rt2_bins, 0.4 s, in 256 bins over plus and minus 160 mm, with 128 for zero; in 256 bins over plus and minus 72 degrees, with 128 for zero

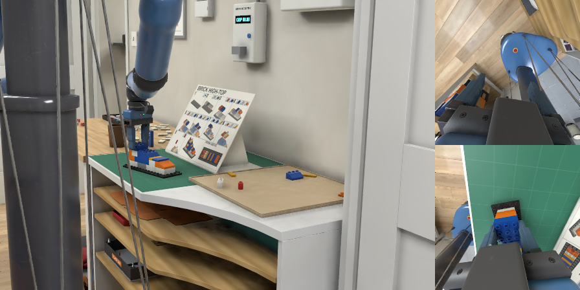R 548 122 82, -1 0 -100, 91 -40 0, 46. L 135 225 99, -9 -2 -100, 0 -100 2, 94. Base. Camera -1097 -796 451, 92 35 -19, 36 -93 1

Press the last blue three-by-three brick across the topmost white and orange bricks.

0 128 128 129 128 128 128 98 128 128 128 128 128 128 0 128 128 128
